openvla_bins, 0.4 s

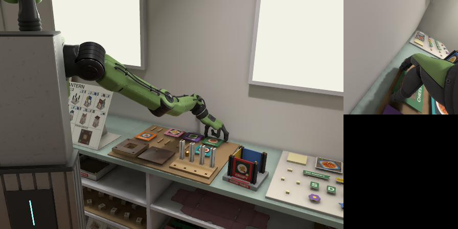R 220 115 1579, 8 85 52, 92 13 -37, 81, tips 15 -1 124, 24 93 126, 6 97 125, -10 40 63. Base. Camera 685, 1 -94 -35

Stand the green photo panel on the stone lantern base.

128 121 126 122 127 130 172 128 128 128 128 128 128 128 128 128 128 129 125 128 128 128
